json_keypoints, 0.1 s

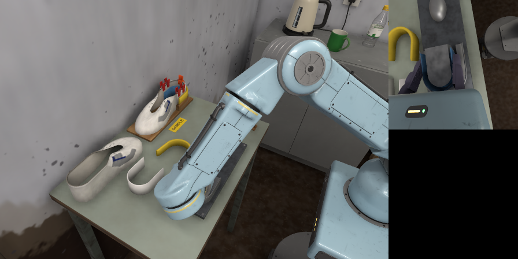R 479 215 64, 0 -78 -63, -100 1 0, 57. Camera 322 631 638, 33 -66 -67, -87 -49 5
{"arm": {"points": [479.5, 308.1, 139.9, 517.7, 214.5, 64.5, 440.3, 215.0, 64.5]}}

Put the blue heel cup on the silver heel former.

{"arm": {"points": [479.6, 306.0, 132.0, 516.7, 212.6, 56.5, 441.7, 213.0, 56.5]}}
